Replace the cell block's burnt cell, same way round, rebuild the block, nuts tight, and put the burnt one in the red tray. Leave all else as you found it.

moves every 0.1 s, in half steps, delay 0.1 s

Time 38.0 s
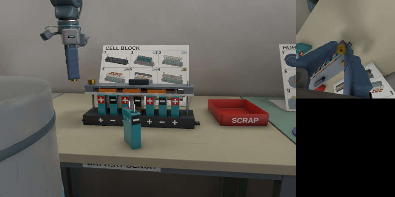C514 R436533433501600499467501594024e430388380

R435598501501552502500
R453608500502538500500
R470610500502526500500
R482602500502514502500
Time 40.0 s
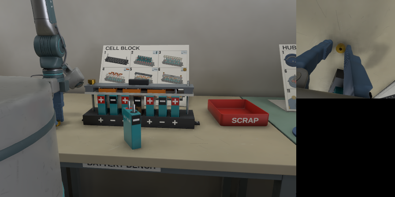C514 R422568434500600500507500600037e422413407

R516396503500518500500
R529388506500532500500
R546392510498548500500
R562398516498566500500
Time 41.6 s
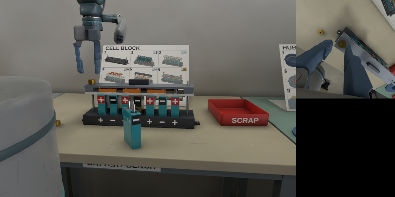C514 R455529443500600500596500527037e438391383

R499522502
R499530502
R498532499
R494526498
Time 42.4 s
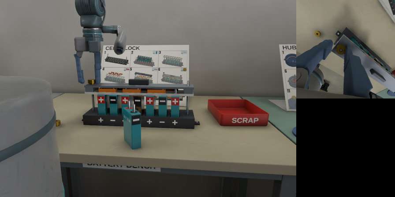C514 R455537444500600500596500527037e439395389

R497496497500500500463
hold
hold
hold
hold
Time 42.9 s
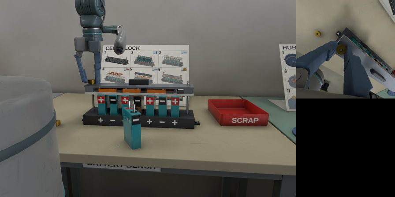C514 R455537444500600500596500527025e439395389

hold
hold
hold
R497498503499450502500
R494498507499402502500
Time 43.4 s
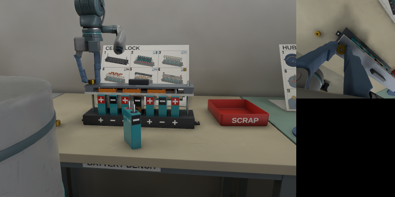C514 R455537444500600500595500530024e439395389

R490496507500382500500
R488496506500382500500
R486496502500382500500
R484496500500382500500
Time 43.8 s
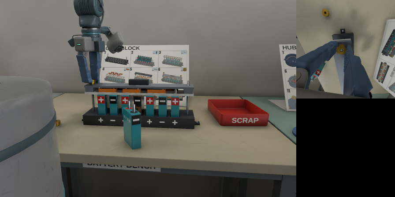C514 R453537446500600500538500592024e438396390

R484496496501382502500
R484496493500382502500
R485498491500382502500
R487498488499382502500
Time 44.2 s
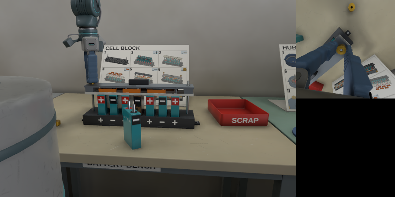C514 R450537446500600500453500588024e437396390

R489498485500382500500
R491498484500382500500
R495498482498382501500
R497498482498382501500
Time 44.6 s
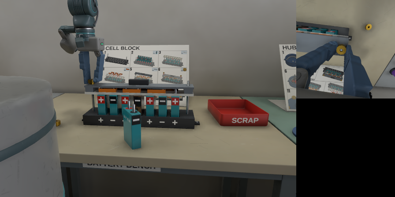C514 R449537444500600501402500519024e436395389

R501498482498382500500
R505498482498382500500
R506498483498382499500
R509498487498382499500
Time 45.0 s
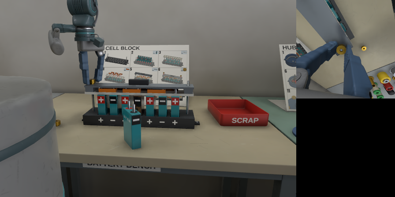C514 R449537441500600500423500436024e436394388

R512498489500380500500
R513498490500380500500
R513498494501382497500
R514498497502382498500
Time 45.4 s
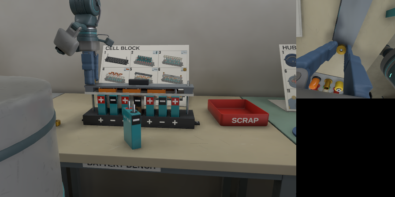C514 R451537440499600500501500400024e438394387

R512498502500382498500
R511498504501386498500
R507498504503404499500
R506498503501428499513
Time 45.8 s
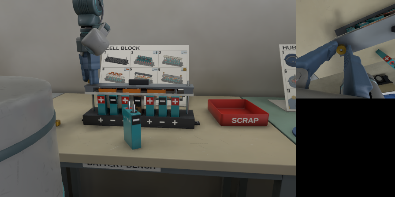C514 R454537441500600499576500435024e439394387

R503498500502460499500
hold
hold
R499496498502508499500
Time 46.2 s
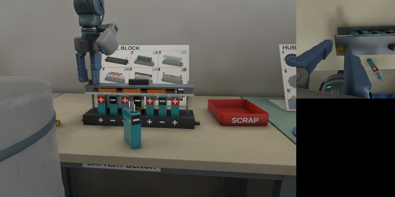C514 R454537441500600500590500456037e439394388

R497496493500548500500
R496498487500592500500
R492498484500614500500
R487498487500618500500
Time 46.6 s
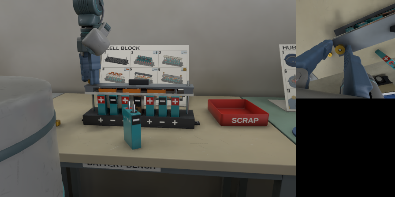C514 R454537440500600500562500421037e439394387

R483496494500618500500
R480498497500618500500
R482498500500618500500
R484498502500618500500
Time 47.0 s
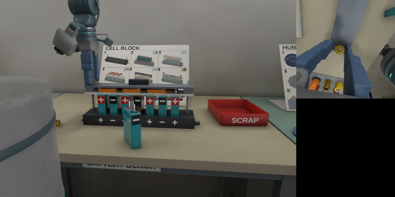C514 R451537439501600500479500402037e437393387

R485496507500618500500
R487496510500618500500
R490498512501618501500
R494498513502616501500
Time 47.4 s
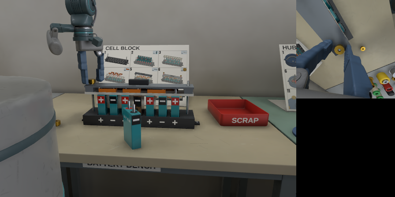C514 R448537441501600499411500454037e436394388

R497498514500616500500
R500498514500618500500
R503498514500618500500
R507496510502618499500
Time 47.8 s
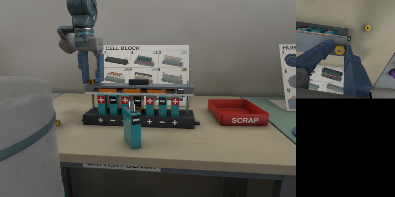C514 R448537445500600499408500539037e436395389

R510496510502616499500
R512496508500616500500
R515498503500618500500
R515498500501618498500
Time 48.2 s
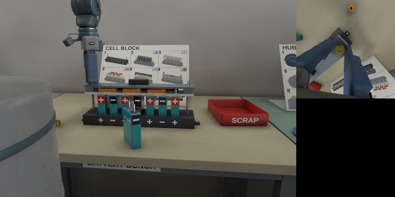C514 R450537447499600500471500596037e437396390

R515498497500616498500
R514498494500616500500
R512498489500618500500
R509496487499614498500
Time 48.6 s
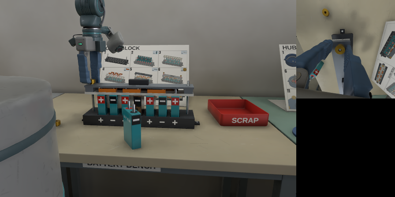C514 R454537446499600500555500584037e439396390

R503496487499594498500
R497498487500570500463
R496498491500540500500
hold
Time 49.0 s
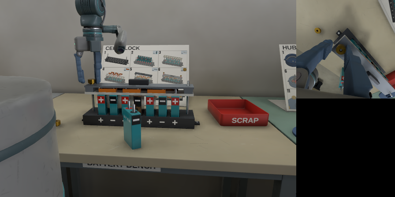C514 R455537444500600501594500535034e439395389

hold
hold
hold
R495496502499452502500
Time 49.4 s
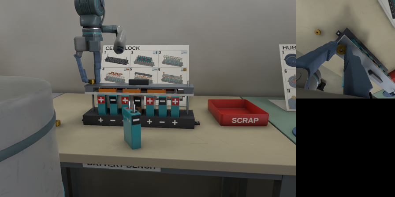C514 R455537444500600501595500533024e439395389

R494496506499402502500
R490496506500384500500
R488496505500384500500
R486496501500382500500
